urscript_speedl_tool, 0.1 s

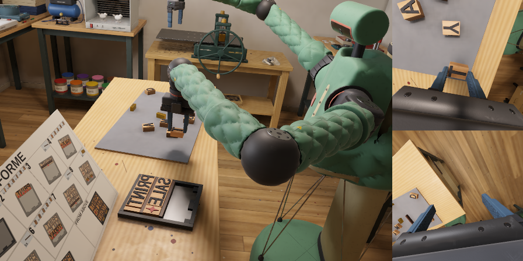R -84 352 1814, 0 100 0, 39 0 92, 110. L -20 554 1021, 0 100 1, 98 0 -18, 44. Base. Camera 652, 4 48 88, 100 -8 0

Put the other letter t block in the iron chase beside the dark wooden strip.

speedl(in_tool([-0.001, -0.004, -0.002, 0.00, 0.00, 0.00]), a=5) # right
rq_move(0) # right
speedl(in_tool([-0.267, 0.088, 0.001, 0.00, 0.00, 0.00]), a=5) # left
rq_move(168) # left
set_base([0.000, 0.000, 0.00])
